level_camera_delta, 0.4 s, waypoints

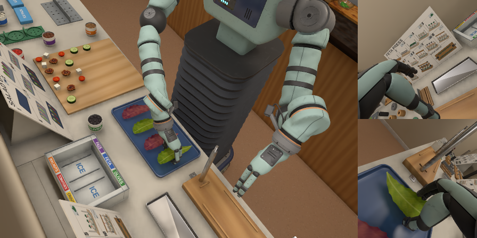R 126 875 573, 0 100 0, 60 0 -80, 39, tips 13 12 104, 17 63 105, 3 64 105. L 283 623 361, 0 100 0, 69 0 73, 81, tips 13 10 103, 18 -89 104, 3 -90 105. Base. Camera 908, 13 76 64, 98 -17 0

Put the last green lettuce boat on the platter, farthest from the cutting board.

R500514500500501500486t500504500i500497500m500499500 L501500500500500500500 B501501500
